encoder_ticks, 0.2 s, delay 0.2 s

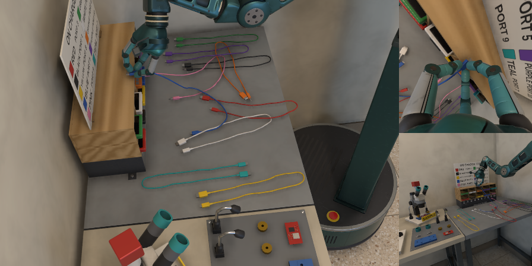R joints -39 52 70 35 -107 69, 531 441 222, 43 31 -85, 85 -46 27, 10, tips 0 -16 152, 10 6 152, -11 7 152. Torso joints 636. Base. Camera -121 1105 1058, 35 -51 -78, -86 -50 -6
1600,2641,2840,2442,835,2831,10,0,-16,152,10,6,152,-11,7,152,636,0,0,2048

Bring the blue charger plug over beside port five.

1604,2608,2877,2439,854,2813,0,0,-5,149,8,5,154,-6,4,149,635,0,0,2048
